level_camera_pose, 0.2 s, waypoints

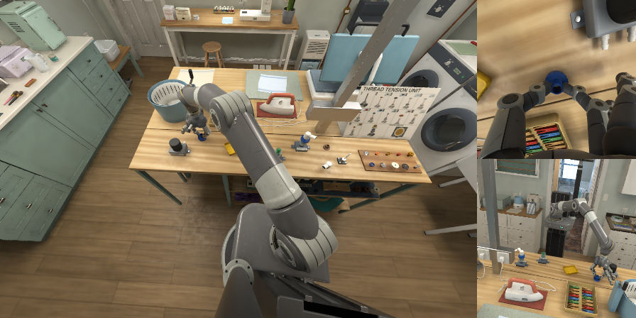R -229 772 618, 0 100 0, -92 0 39, 16, tips 0 -20 175, 30 112 167, 0 19 177, -30 111 168. Base. Camera 819, 0 87 50, 100 0 0
R443693405500600500408500539016t500500500i500500500m500500500r500500500 B500500500

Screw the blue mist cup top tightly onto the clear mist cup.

R446688403500600500407500536002t500524489i500492505m500463480r500496503
